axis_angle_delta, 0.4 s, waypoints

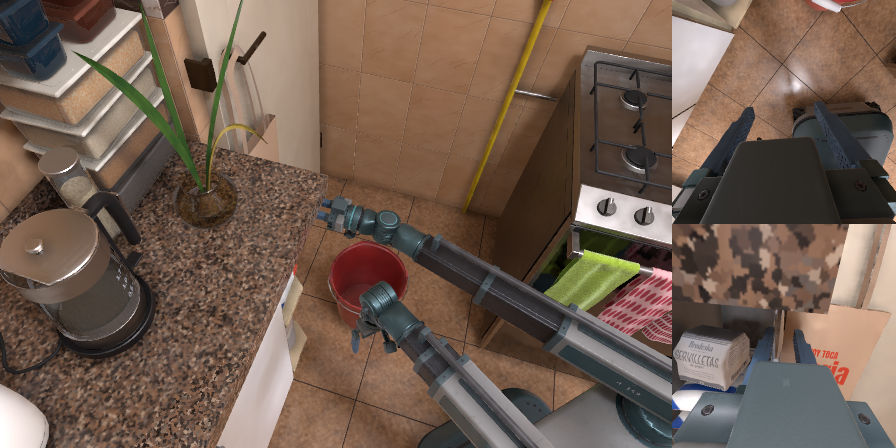R 835 313 802, 70 71 5, 71 -70 0, 25. L 506 258 554, 0 0 -100, 0 -100 0, 80. Camera 143 570 1717, 52 -28 -81, -46 -89 2

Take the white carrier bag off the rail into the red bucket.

right position: 7.9 7.2 0.1; rotation: 0.73 0.01 0.68 0.7
left position: 0.0 0.0 0.0; rotation: 0.54 -0.84 0.07 0.1
